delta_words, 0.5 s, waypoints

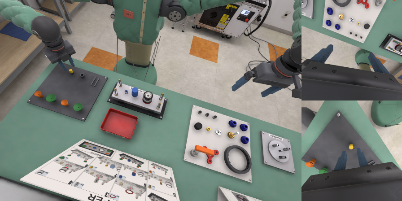R -337 611 468, 0 100 0, 72 0 69, 32. L 433 405 266, 0 100 0, -99 0 14, 110. Base. Camera 678, 12 89 44, 99 -13 0

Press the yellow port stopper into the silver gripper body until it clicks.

R left 4 down 15 away 2 ccw 4 L tipaway 0 B500500500
